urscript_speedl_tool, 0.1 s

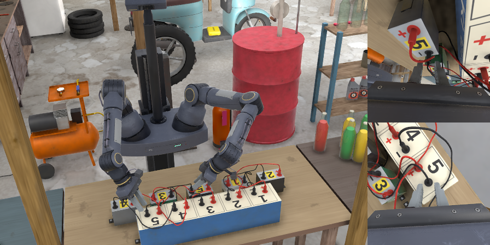R -223 1112 1196, 43 89 -14, -29 -1 -96, 24. L -8 1148 1353, -62 77 12, -20 -1 -98, 24. Base. Camera 1282, -3 53 85, 100 5 0

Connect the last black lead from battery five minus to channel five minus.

speedl(in_tool([0.027, -0.003, -0.220, 0.00, 0.00, 0.00]), a=5) # right
rq_move(199) # right
speedl(in_tool([-0.096, 0.001, -0.209, 0.00, 0.00, 0.00]), a=5) # left
rq_move(199) # left
set_base([0.000, 0.000, 0.00])
